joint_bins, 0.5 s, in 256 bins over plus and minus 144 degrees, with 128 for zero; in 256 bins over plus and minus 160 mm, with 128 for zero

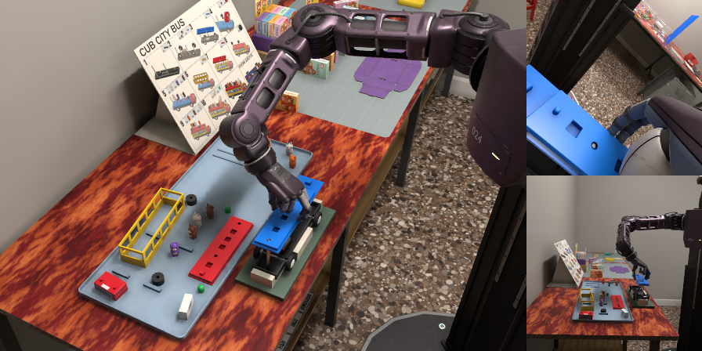R joints 86 40 -112 82 131 -73 -110, 436 -141 121, -1 3 -100, -74 67 3, 45, tips 13 11 105, 20 69 105, 6 70 105, -9 36 47, -18 35 43. Torso joints 705. Base. Camera 717 696 987, -20 -73 -66, -97 26 0

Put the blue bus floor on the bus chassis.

128 128 128 128 128 128 128 98 129 128 128 128 128 128 128 128 128 128 128 128 128 128 128 128 128 128 128
